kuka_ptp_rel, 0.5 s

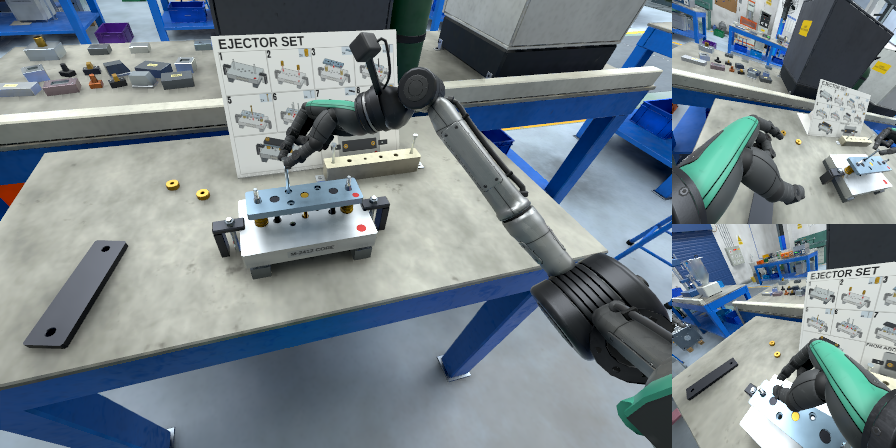R joints 48 32 -25 97 76 -68 32, 564 -64 188, -20 73 -66, 96 26 0, 1, tips 16 34 124, 16 56 126, 6 45 63, -10 43 56, -22 42 51. L joints 84 92 -80 101 143 -40 7, 518 327 231, 6 -84 -54, -100 -8 0, 54, tips 15 0 124, 15 -93 126, 6 -44 74, -10 -40 66, -22 -39 60. Torso joints 229. Base. Head -15 39. Camera 144 -22 479, 65 -20 -73, -26 -97 4

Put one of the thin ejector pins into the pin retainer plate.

R: PTP_REL {A1 -4.25, A2 -0.37, A3 -0.45, A4 -1.32, A5 -0.49, A6 3.51, A7 -4.04}
R: GRIP(0.0)
L: GRIP(53.8)
